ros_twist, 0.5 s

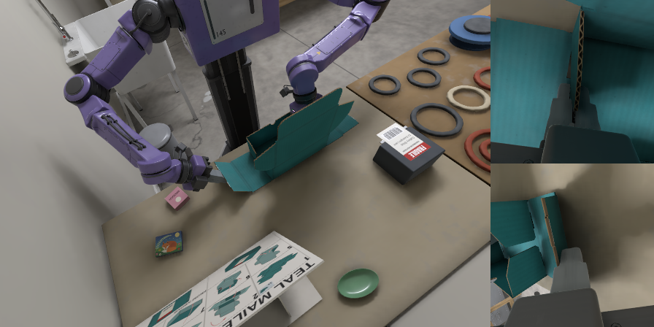R 499 -267 44, 12 69 -71, 6 -72 -69, 0. L 478 61 23, 29 1 -96, 7 -100 1, 7. Base. Camera 890 -285 653, -55 13 -83, 45 88 -15

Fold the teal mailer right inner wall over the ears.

right_twist: {linear: {x: -0.005, y: 0.058, z: 0.023}, angular: {x: 0.01, y: 0.00, z: 0.00}}
right_gripper: {position: 0.000}
left_twist: {linear: {x: 0.001, y: 0.000, z: 0.001}, angular: {x: 0.00, y: 0.00, z: 0.00}}
left_gripper: {position: 0.000}
cmd_vel: {linear: {x: 0.000, y: 0.000}, angular: {z: 0.000}}
